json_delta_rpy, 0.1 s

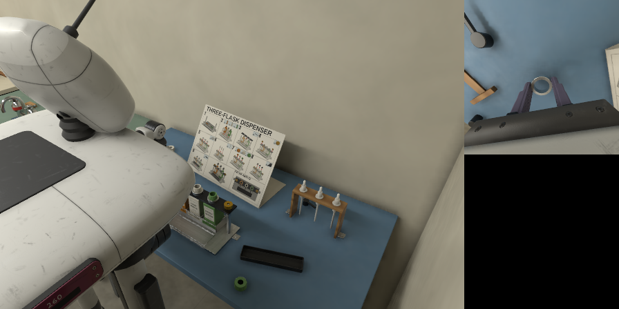R 632 394 34, 0 1 -100, 95 -32 0, 39. Base. Camera -49 -482 852, 67 49 -56, 59 -81 -1

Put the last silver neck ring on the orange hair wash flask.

{"arm": {"position": {"x": -2.7, "y": -6.5, "z": 22.2}, "grip": 0.00}}
